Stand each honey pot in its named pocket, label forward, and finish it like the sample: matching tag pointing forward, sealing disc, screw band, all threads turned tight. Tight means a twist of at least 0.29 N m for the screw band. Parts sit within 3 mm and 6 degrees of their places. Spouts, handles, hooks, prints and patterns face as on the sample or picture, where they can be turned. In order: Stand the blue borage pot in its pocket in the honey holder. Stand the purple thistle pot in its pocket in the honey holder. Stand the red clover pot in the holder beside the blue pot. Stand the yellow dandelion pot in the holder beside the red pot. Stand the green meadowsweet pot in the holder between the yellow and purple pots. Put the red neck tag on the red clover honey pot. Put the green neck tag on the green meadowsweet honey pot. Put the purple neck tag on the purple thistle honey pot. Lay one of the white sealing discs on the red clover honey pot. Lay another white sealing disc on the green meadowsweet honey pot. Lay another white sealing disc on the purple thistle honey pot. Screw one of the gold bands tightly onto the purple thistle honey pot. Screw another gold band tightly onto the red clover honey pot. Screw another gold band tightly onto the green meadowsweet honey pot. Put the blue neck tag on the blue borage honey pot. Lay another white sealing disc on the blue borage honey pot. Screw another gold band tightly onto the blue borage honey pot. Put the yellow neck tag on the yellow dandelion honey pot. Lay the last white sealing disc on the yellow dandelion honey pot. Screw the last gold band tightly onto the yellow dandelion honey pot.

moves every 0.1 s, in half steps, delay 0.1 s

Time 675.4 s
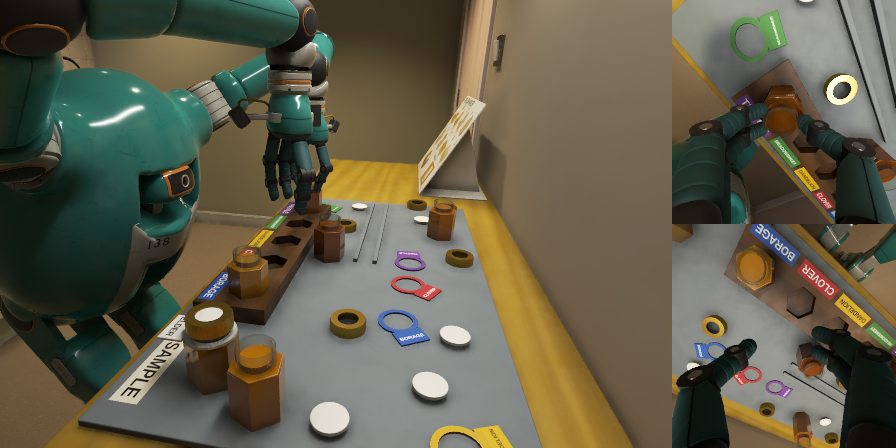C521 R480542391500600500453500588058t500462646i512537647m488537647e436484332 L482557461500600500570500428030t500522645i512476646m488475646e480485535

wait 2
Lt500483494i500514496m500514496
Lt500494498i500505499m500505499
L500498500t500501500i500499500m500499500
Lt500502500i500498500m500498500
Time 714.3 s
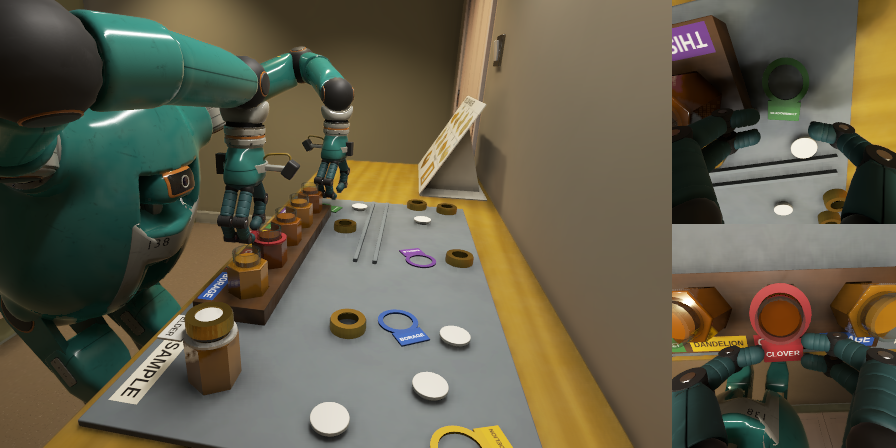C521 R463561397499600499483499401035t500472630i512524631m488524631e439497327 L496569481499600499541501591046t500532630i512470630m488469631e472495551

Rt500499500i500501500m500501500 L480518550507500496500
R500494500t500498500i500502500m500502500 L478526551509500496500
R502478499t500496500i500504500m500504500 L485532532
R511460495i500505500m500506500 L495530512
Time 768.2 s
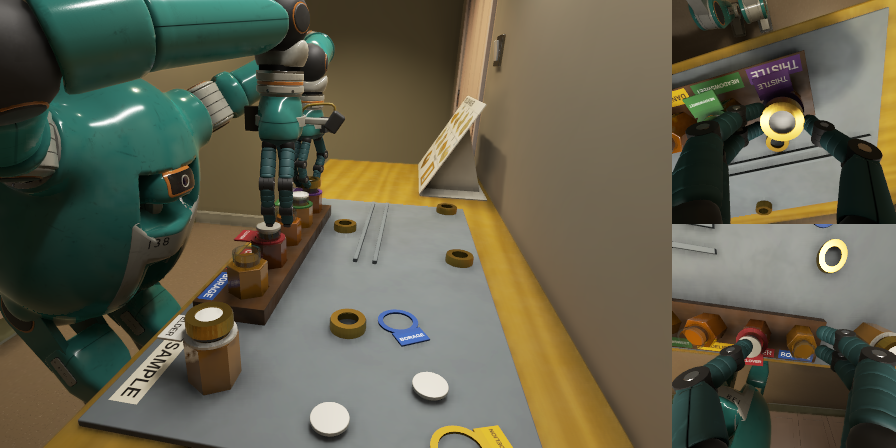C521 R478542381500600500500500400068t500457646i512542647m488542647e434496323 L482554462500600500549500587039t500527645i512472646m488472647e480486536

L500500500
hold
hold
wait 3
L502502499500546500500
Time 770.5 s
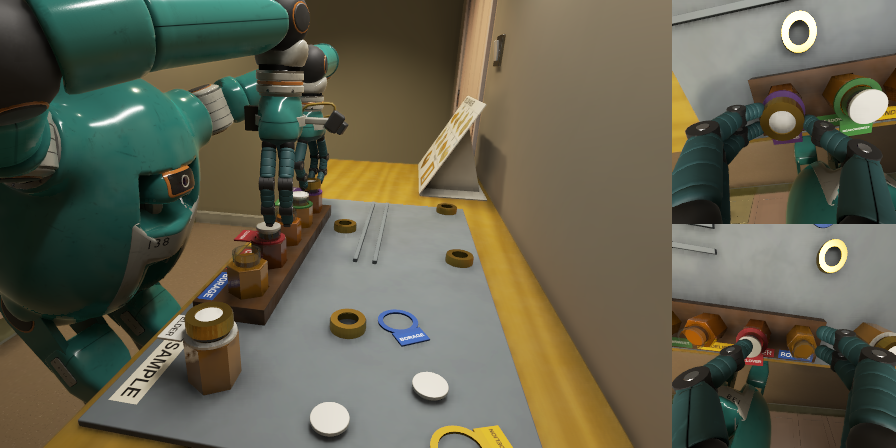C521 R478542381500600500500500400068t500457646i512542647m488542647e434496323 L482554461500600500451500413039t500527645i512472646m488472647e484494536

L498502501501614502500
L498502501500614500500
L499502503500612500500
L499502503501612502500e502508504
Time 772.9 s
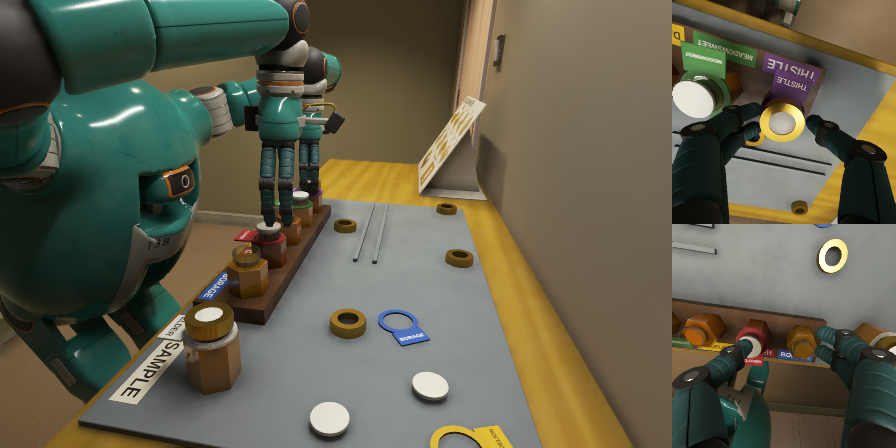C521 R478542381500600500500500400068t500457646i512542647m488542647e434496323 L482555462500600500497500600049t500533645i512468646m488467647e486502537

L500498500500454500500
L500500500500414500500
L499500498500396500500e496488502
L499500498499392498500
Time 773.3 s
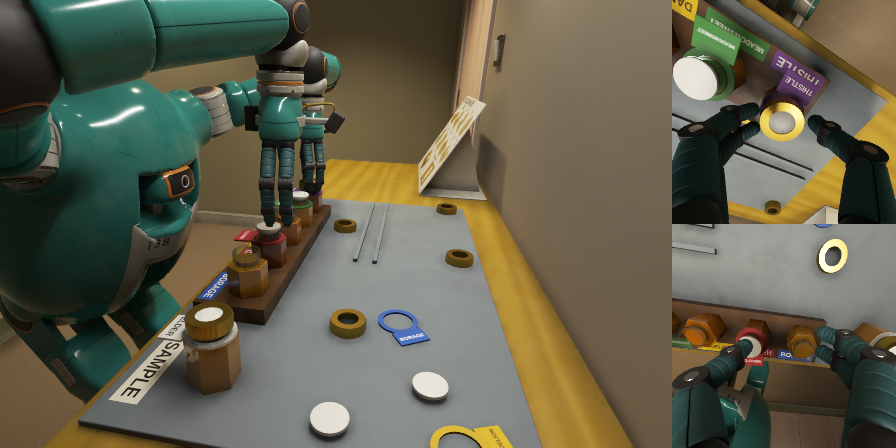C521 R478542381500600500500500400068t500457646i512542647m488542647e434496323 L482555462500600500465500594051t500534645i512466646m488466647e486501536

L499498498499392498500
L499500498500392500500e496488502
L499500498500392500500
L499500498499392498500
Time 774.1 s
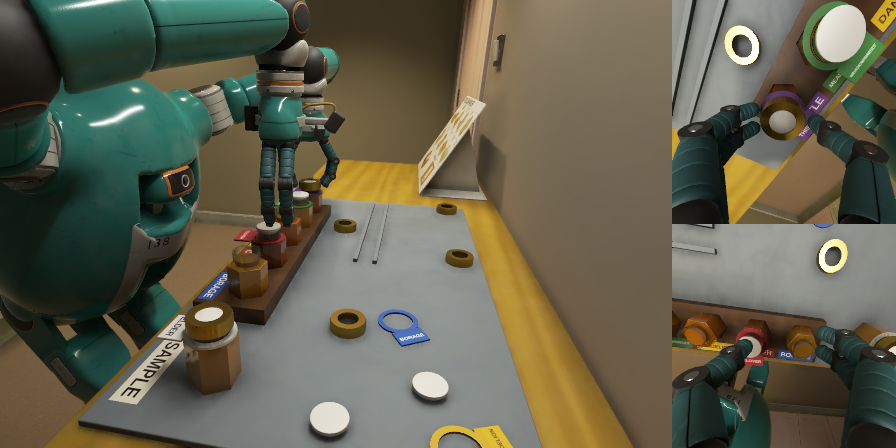C521 R478542381500600500500500400068t500457646i512542647m488542647e434496323 L482555462500600500408500461051t500534645i512466646m488466647e485497536

L500500500499392498500
L500500500500392500500
L502500499500392500500e496488500
L502500499499390498500
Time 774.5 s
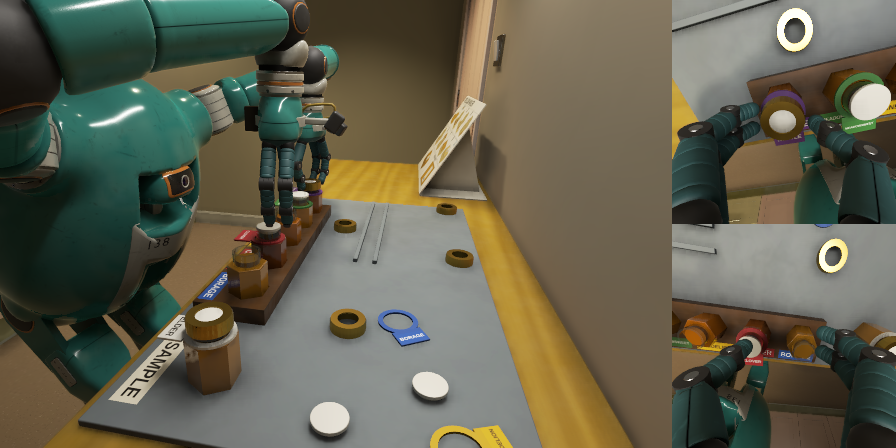C521 R478542381500600500500500400068t500457646i512542647m488542647e434496323 L482555461500600500464500407051t500534645i512466646m488466647e484495536

L500498500499390498500
L500500500500392500500e496488500
L503500501500392500500
L502500499500392500500
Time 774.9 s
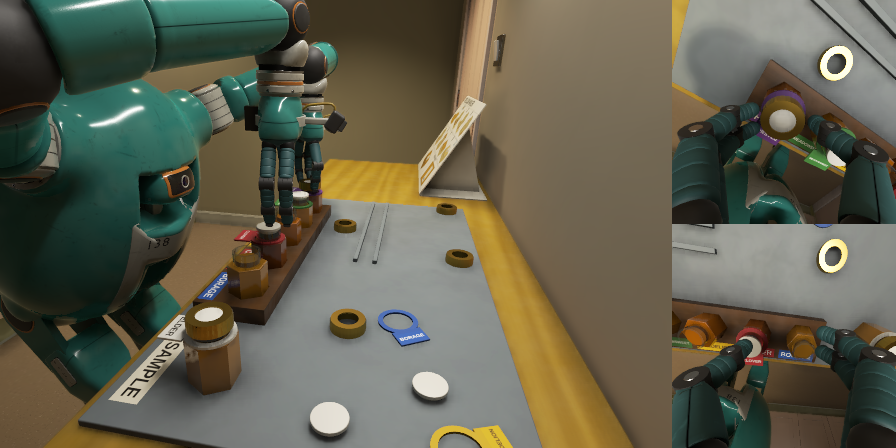C521 R478542381500600500500500400068t500457646i512542647m488542647e434496323 L482555461500600500543500410051t500534645i512466646m488466647e483492536

L501500502500392500500
L501500502500400500500e494488501
L500500500500436500500
hold
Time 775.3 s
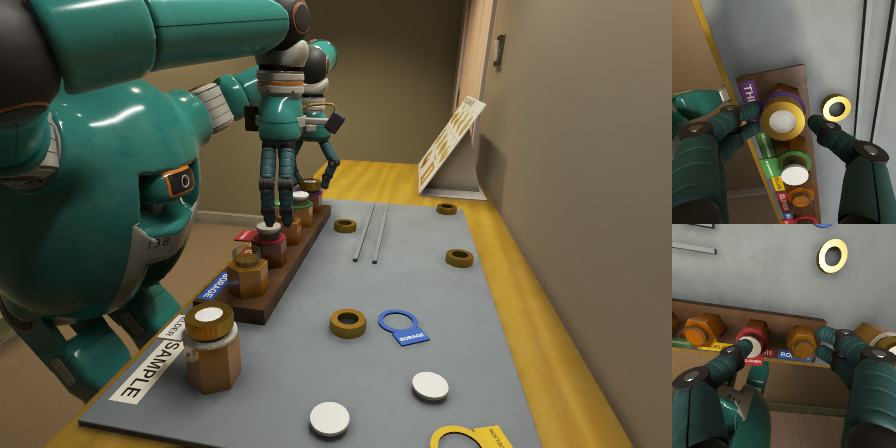C521 R478542381500600500500500400068t500457646i512542647m488542647e434496323 L482555462500600500594500466051t500534645i512466646m488466647e482490536

L500500500500496500500
hold
hold
Lt500496500i500504500m500504500
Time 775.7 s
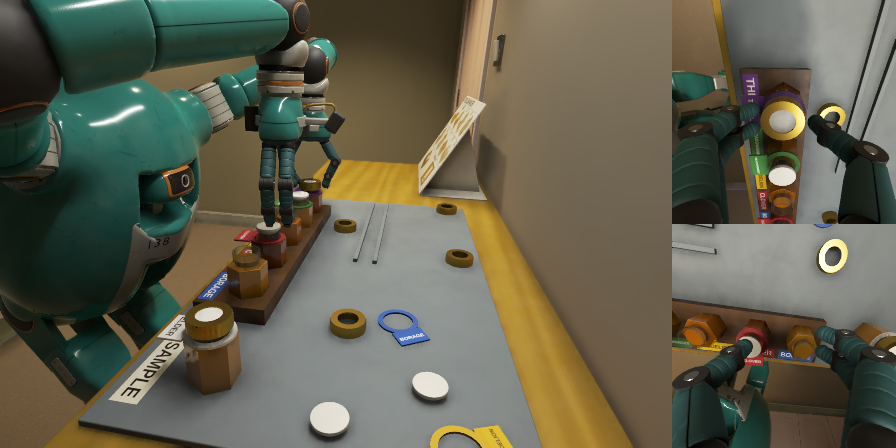C521 R478542381500600500500500400068t500457646i512542647m488542647e434496323 L482555462500600500597500477051t500534645i512466646m488466647e482490536

Lm500505500
Lt500495500i500504500m500505500
Lt500496500i500504500m500505500
Lt500499500i500504500m500505500
Lt500495499m500504499
Lt500483495i500512497m500513496
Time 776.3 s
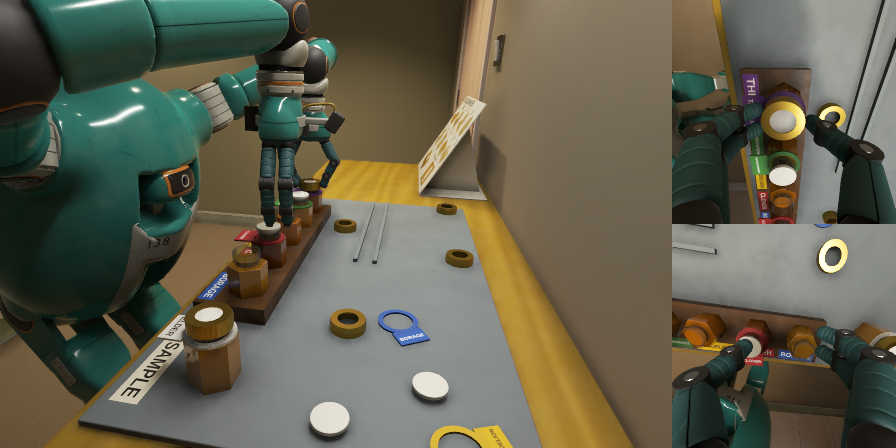C521 R478542381500600500500500400068t500457646i512542647m488542647e434496323 L482555462500600500597500477043t500531645i512470646m488471647e482490536

Lt500471489i500520494m500521493
L500500500500508500500t500469488i500523493m500523493
L500500500500546500500t500469487i500524492m500524492
L499502498500588500500t500470488i500524493m500525492
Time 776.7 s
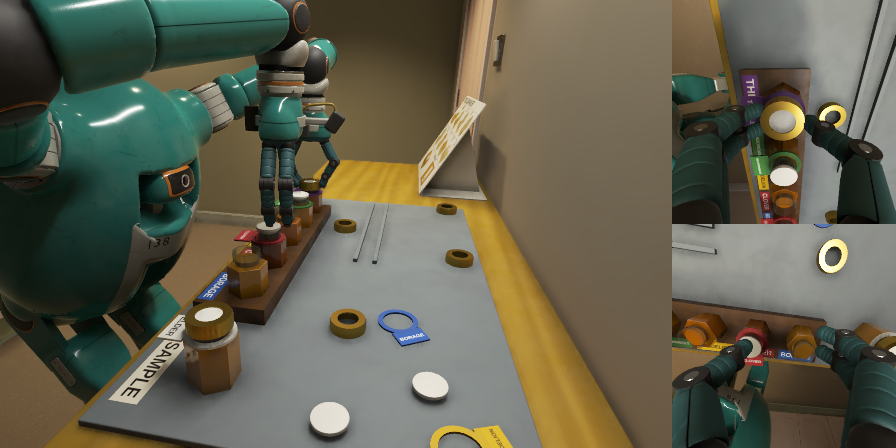C521 R478542381500600500500500400068t500457646i512542647m488542647e434496323 L482555461500600500596500471039t500528645i512471646m488472646e482490536

L499502498500606500500
L498502501500602500500e502506499
L500502500500578500500
L500500500500550500500
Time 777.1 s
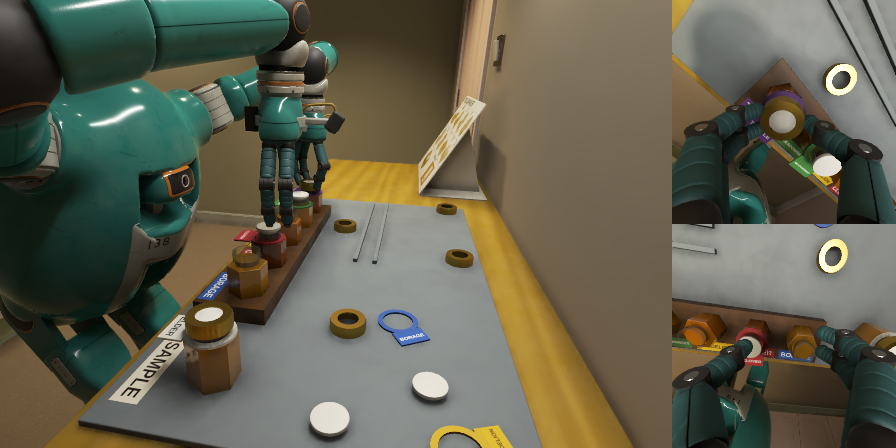C521 R478542381500600500500500400068t500457646i512542647m488542647e434496323 L482555461500600500552500414039t500528645i512472646m488472646e483492536

L500500500500536500500
L500502500500532500500
L500502500500532500500
L500500500500532500500
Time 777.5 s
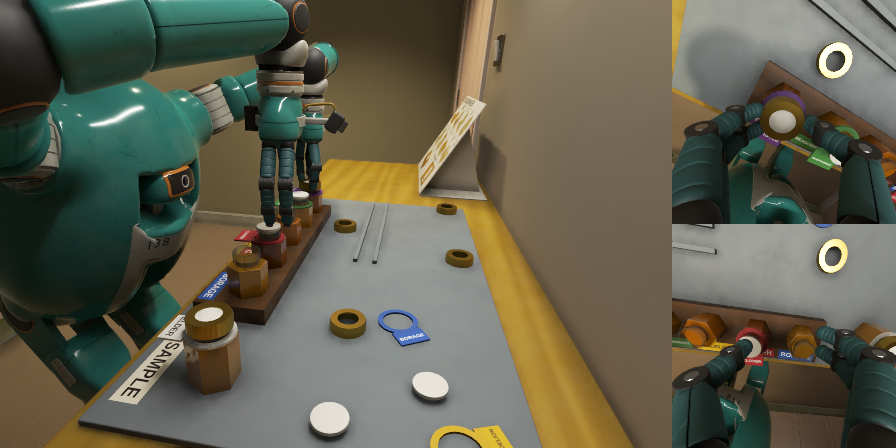C521 R478542381500600500500500400068t500457646i512542647m488542647e434496323 L482555461500600500526500403039t500528645i512472646m488472646e483493536

L500500500500532500500
L500502500500532500500
L500502500500532500500e499498503
L500500500500532500500
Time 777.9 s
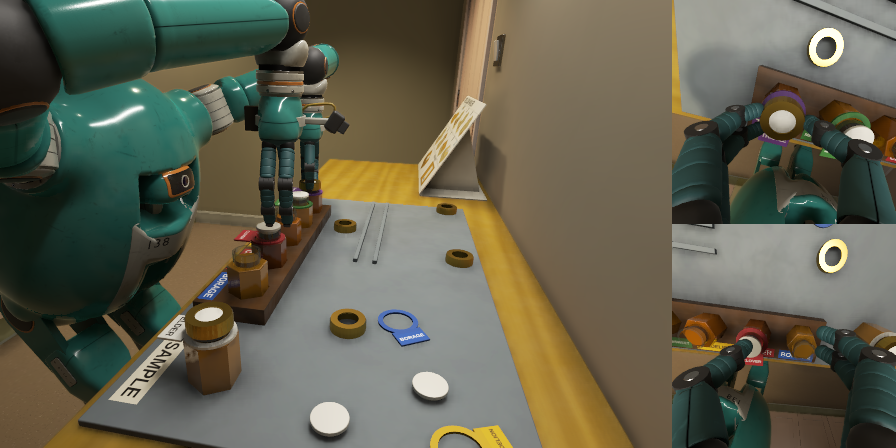C521 R478542381500600500500500400068t500457646i512542647m488542647e434496323 L482555461500600500502500400039t500528645i512472646m488472646e484494536

L500500500500532500500
L500502500500532500500
L500502500500532500500
L500500500500532500500
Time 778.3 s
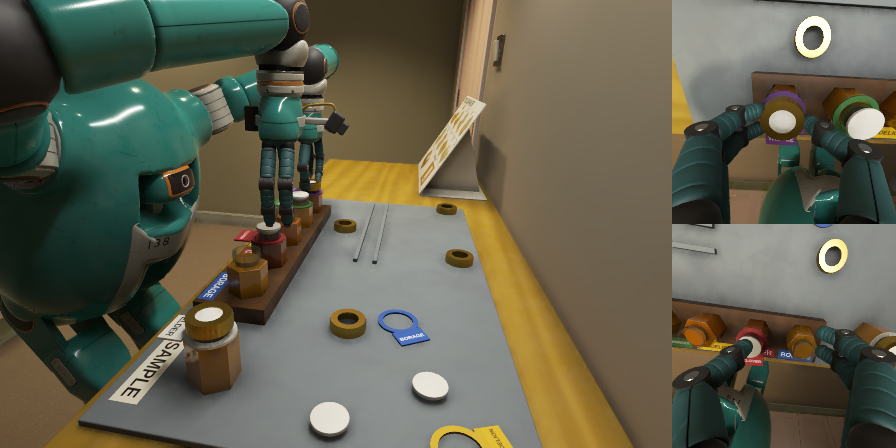C521 R478542381500600500500500400068t500457646i512542647m488542647e434496323 L482555461500600500478500402039t500528645i512472646m488472646e484494536

L500500500500532500500
L500502500500532500500
L500502500500532500500
L500500500501532502500e500498500
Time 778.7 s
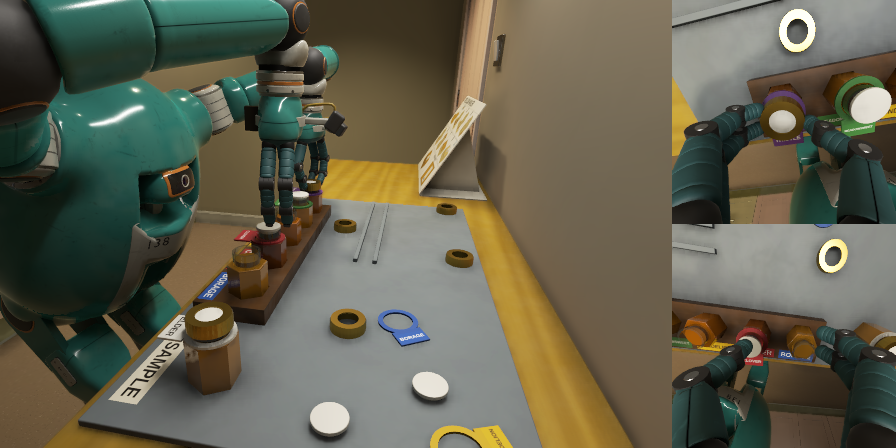C521 R478542381500600500500500400068t500457646i512542647m488542647e434496323 L482555461500600500455500411039t500528645i512472646m488472646e484495536

L500502500501532502500
L500502500500532500500
L500500500500534500500
L500500500500534500500
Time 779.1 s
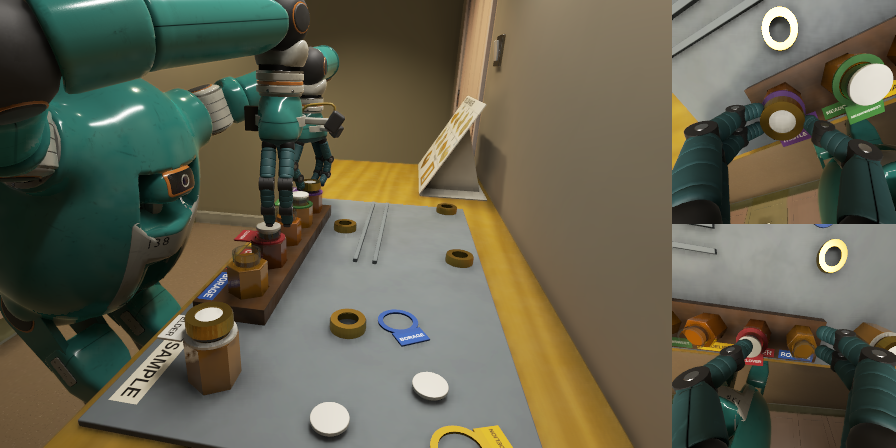C521 R478542381500600500500500400068t500457646i512542647m488542647e434496323 L482555461500600500435500424039t500528645i512472646m488472646e484495536

L500502500500532500500
L500502500500532500500
L500500500500532500500
L502502499500532500500
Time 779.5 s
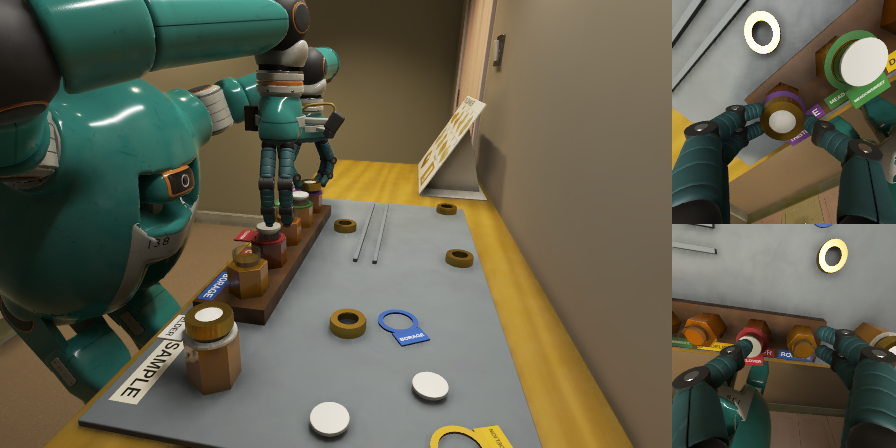C521 R478542381500600500500500400068t500457646i512542647m488542647e434496323 L482555462500600500418500442039t500528645i512472646m488472646e485496536

L502502499501532502500e500498500
L500500500501532502500
L500502500500532500500
L500502500500532500500
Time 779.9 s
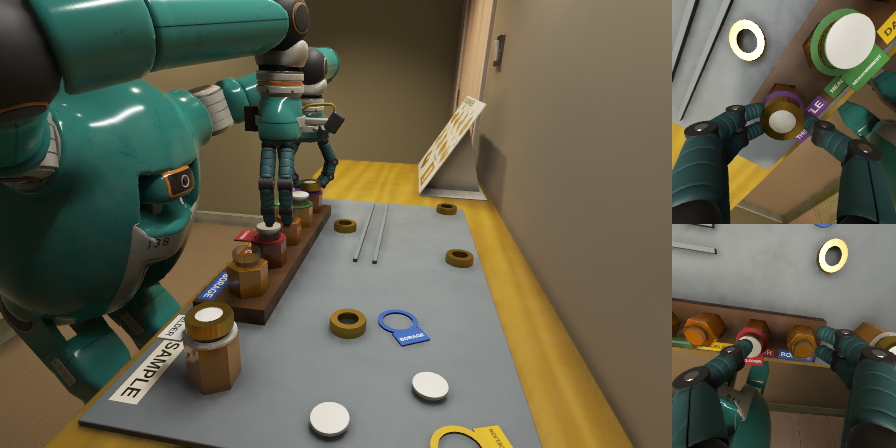C521 R478542381500600500500500400068t500457646i512542647m488542647e434496323 L482555462500600500407500464039t500528645i512472646m488472646e485496536

L500500500500532500500
L500502500500532500500
L500502500498532501500
L500500500501532502500
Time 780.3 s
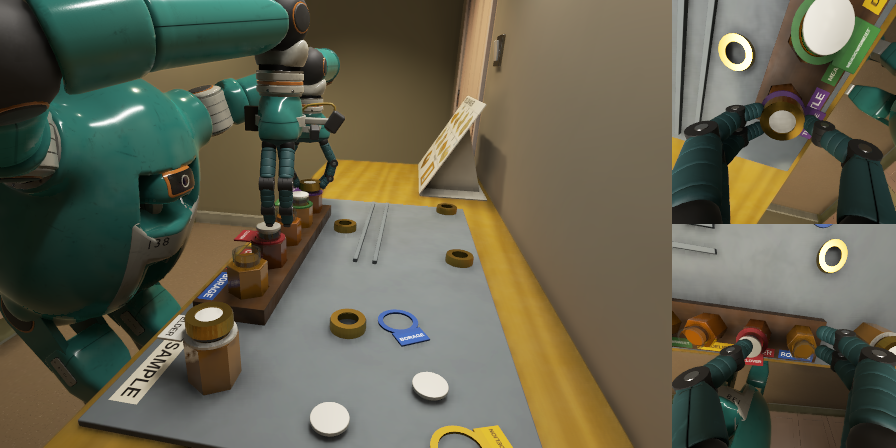C521 R478542381500600500500500400068t500457646i512542647m488542647e434496323 L482555462500600500401500487039t500528645i512472646m488472646e485497536

L500502500501532502500
L499502498500534500500e500498500
L500500500500534500500
L500502500500532500500
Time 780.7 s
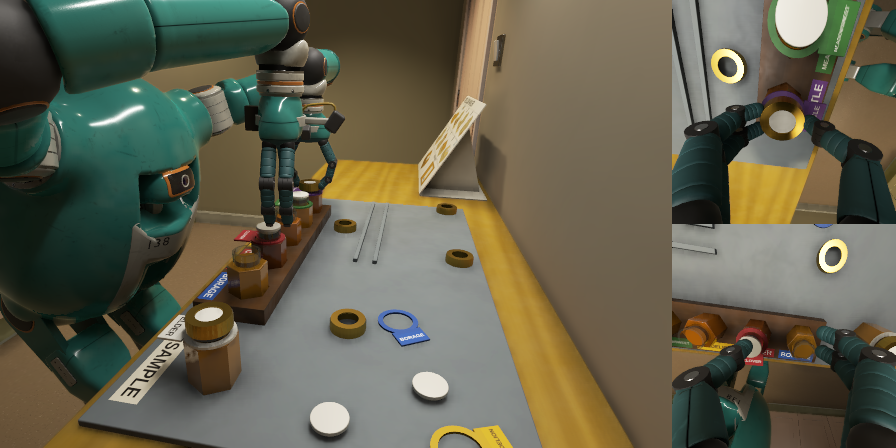C521 R478542381500600500500500400068t500457646i512542647m488542647e434496323 L482555462500600500401500512039t500528645i512472646m488472646e485498537

L499502498500524500500
L499500498500516500500
L500500500500494500500
hold
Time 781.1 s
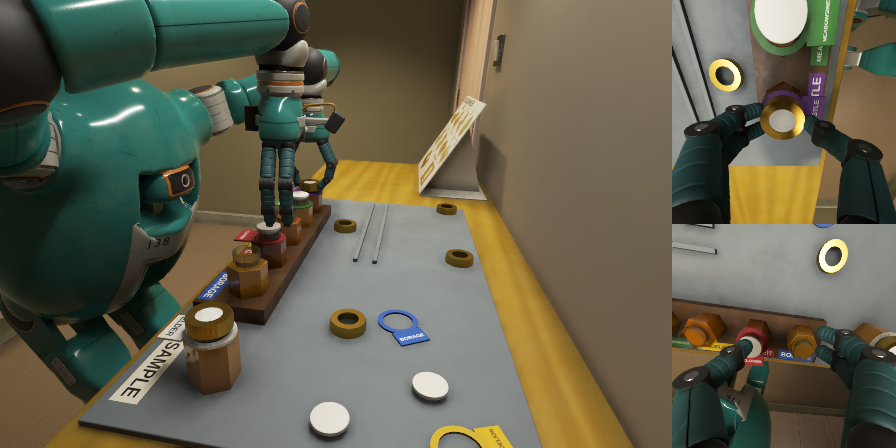C521 R478542381500600500500500400068t500457646i512542647m488542647e434496323 L482555462500600500403500524039t500528645i512471646m488473646e485498537

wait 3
Lt500483495i500514497m500513497
L499498498t500498500i500501500m500501500
L499498498501500502500t500501500i500499500m500499500
Lt500502500i500498500m500498500
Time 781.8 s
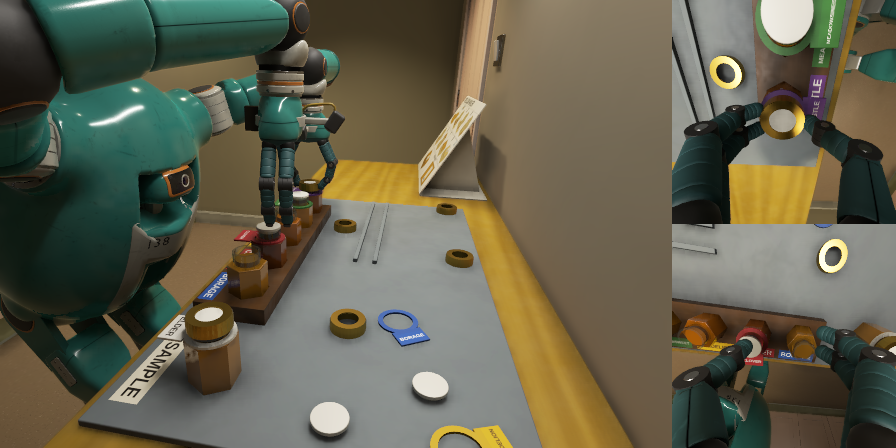C521 R478542381500600500500500400068t500457646i512542647m488542647e434496323 L482555462500600500402500520040t500528645i512471647m488472647e485498537

Lt500503500i500497500m500497500
L500494500t500507500i500493500m500493500
L503476501500498500500t500513500i500488500m500486500
R502500504 L512460503500492500500t500511500i500491500m500489500
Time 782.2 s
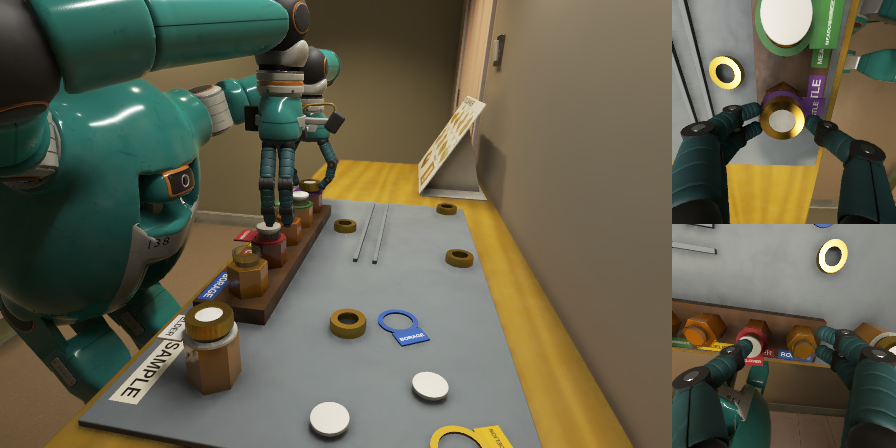C521 R478542381500600500500500400068t500457646i512542647m488542647e434496323 L482555462500600500402500520048t500532645i512467647m488468647e485498536

R507504519 L545462509500470500500i500494500
R515508539 L580474519500448500500
R525512564 L606490526500432500500e494500510
R530516583 L619502529500420500500
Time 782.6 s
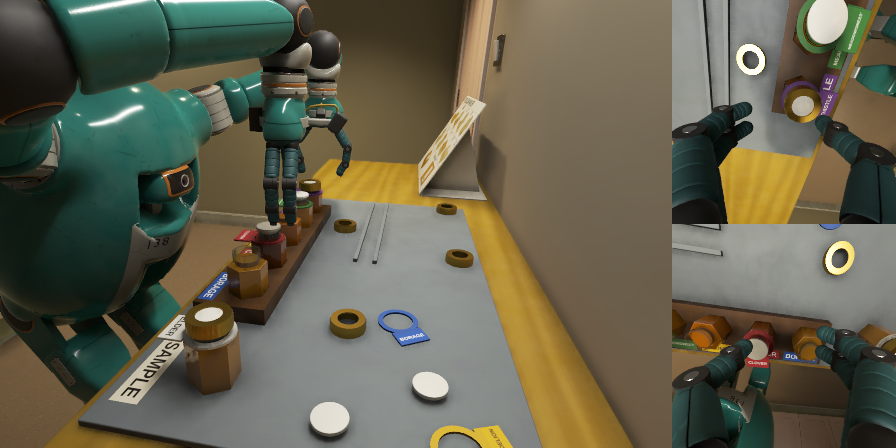C521 R480543385500600500500500400068t500457646i512542647m488542647e437496326 L491547464500600500400500499068t500543645i512458647m488458647e484497538

R535520599 L621508530502412499500
R539522608 L621514528502410499500
R541526611e561502597 L622520527501406497500
R541526611 L622524527501406497500
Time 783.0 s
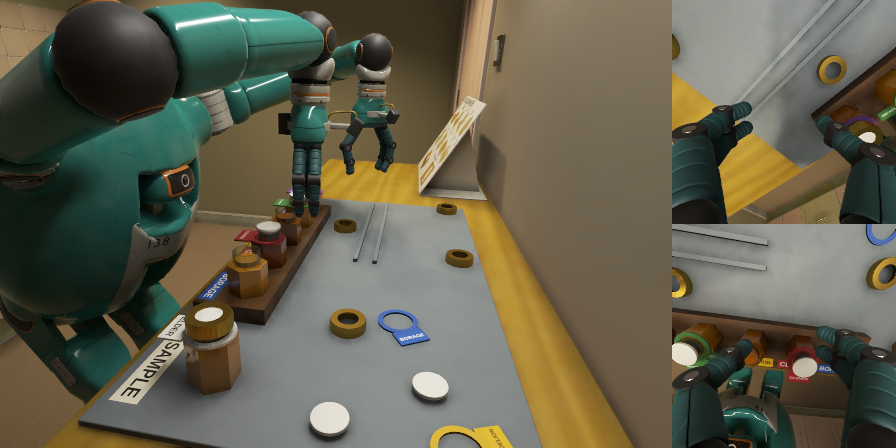C521 R487547406499600500500500400068t500457646i512542647m488542647e451497342 L517548470498600500420499440068t500543645i512458647m488458647e486499536

R541528611 L621526525501406497500e524510462
R540532609 L620530526501408497500
R537532602 L614532524501416497500
R533534595 L604536522502426499500
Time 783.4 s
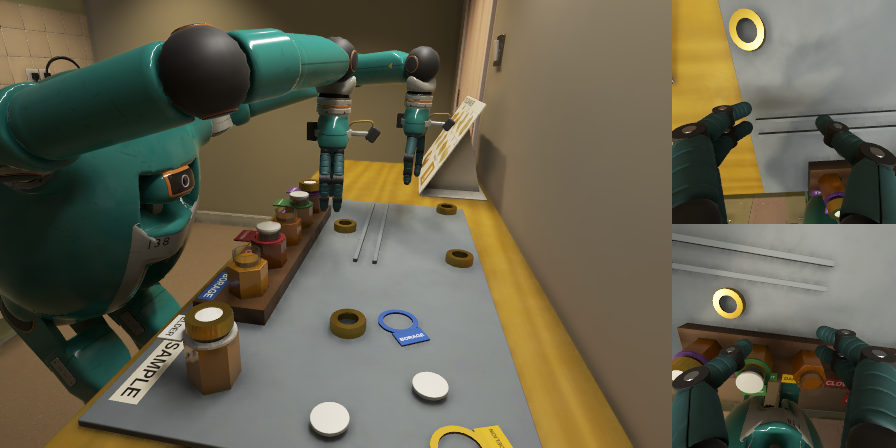C521 R497553430499600500500500400068t500457646i512542647m488542647e462500365 L543554475499600500477499403068t500543645i512458647m488458647e491501528

R529536577 L586536516501440497500
R522536558 L566538512503454496500
R512532534 L543534506501470497500
R505528515 L522530500501482497500
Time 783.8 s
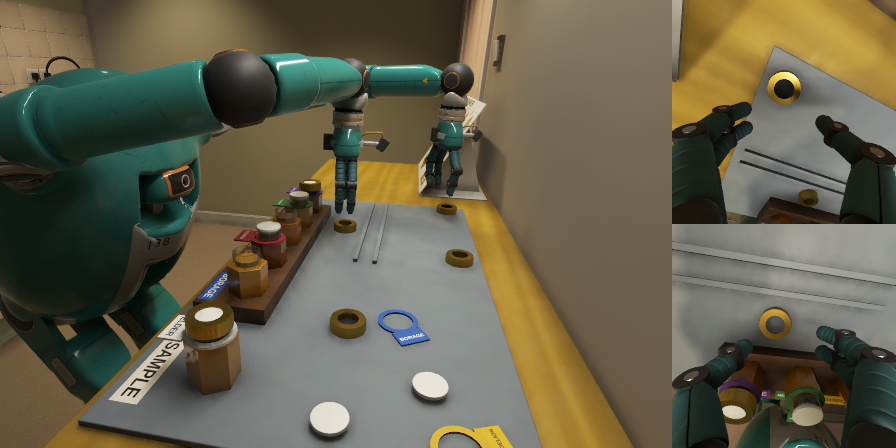C521 R503561447499600500500500400068t500457646i512542647m488542647e465505383 L563561480499600500523500403068t500543645i512458647m488458647e497507515

R503516505 L509518500
L502506499500498500500
hold
hold
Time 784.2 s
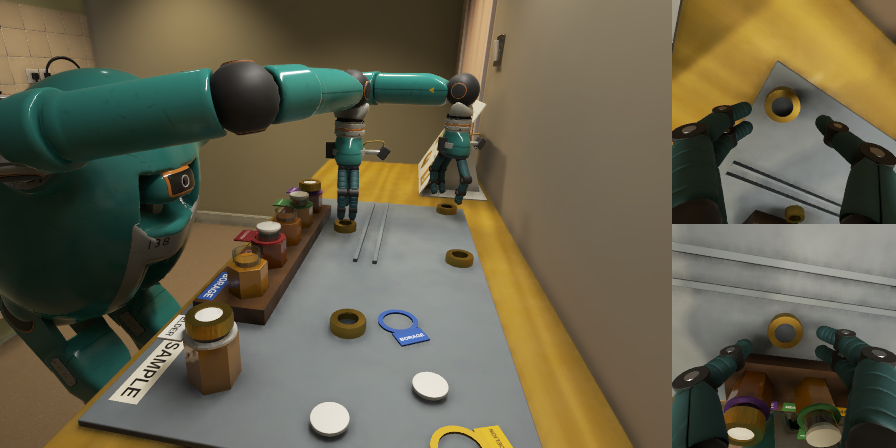C521 R504564449500600500500500400068t500457646i512542647m488542647e466507385 L566565480500600500531500405068t500543645i512458647m488458647e498510512

R499514498t500504500i500496500m500496500
R499528498t500505500i500495500m500495500
R500536500t500505500i500495500m500495500
R500534500t500505500i500495500m500495500
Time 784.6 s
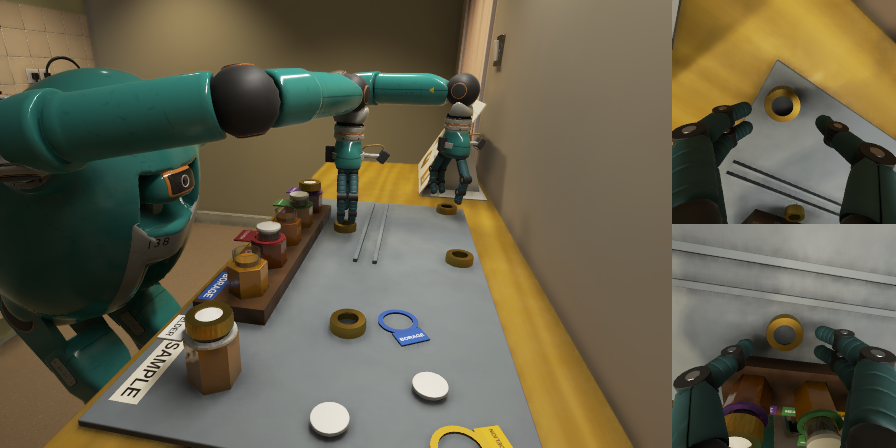C521 R504567449500600500500500400063t500460646i512540647m488540647e466508385 L565565480499600500531500405068t500543645i512458647m488458647e498510512

R500526500t500505500i500495500m500495500
R500516500t500505500i500495500m500495500
Rt500505500i500495500m500495500
Rt500505500i500495500m500495500
